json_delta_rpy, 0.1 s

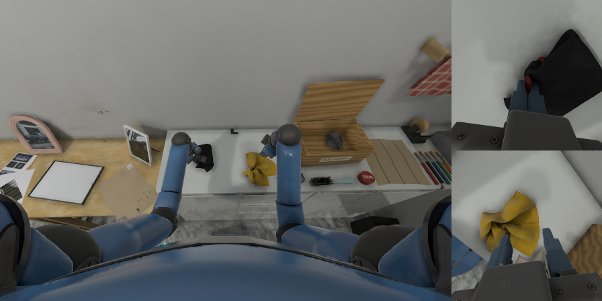R 509 -176 189, 36 9 -93, 81 -52 26, 47. L 542 157 26, 13 -13 -98, 70 -69 18, 6. Base. Head 0 58. Camera 99 0 832, 53 0 -85, 0 -100 0

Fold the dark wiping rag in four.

{"left": {"rotation": {"roll": -0.1, "pitch": 0.2, "yaw": -0.1}}}
